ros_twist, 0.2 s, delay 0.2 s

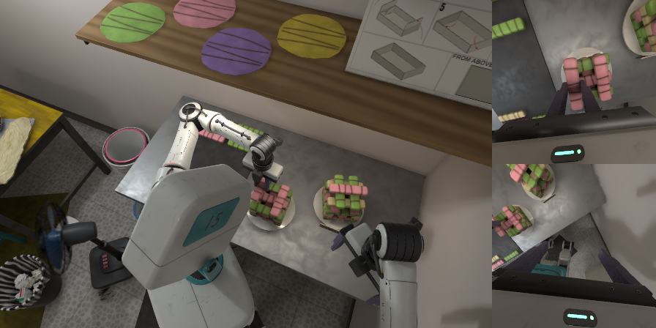R 383 -180 412, 0 0 -100, 0 -100 0, 128. L 362 234 158, 0 1 -100, 54 -84 0, 31. Base. Camera 111 -200 1175, 20 46 -86, 89 -45 -3

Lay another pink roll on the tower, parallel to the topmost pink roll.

right_twist: {linear: {x: 0.000, y: 0.000, z: 0.000}, angular: {x: 0.00, y: 0.00, z: 0.00}}
right_gripper: {position: 0.128}
left_twist: {linear: {x: -0.002, y: -0.002, z: -0.038}, angular: {x: 0.00, y: -0.01, z: 0.05}}
left_gripper: {position: 0.031}
cmd_vel: {linear: {x: 0.000, y: 0.000}, angular: {z: 0.00}}
